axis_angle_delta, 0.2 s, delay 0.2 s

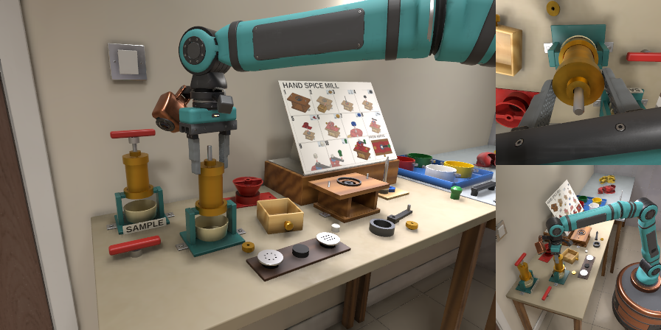R 440 654 178, 0 0 -100, -58 82 0, 59. Camera -158 638 344, 96 -10 -27, -10 -99 1

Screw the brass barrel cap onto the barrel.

position: 0.0 0.0 -0.2; rotation: 0.01 -0.01 -1.00 58.7; gripper: 4.9
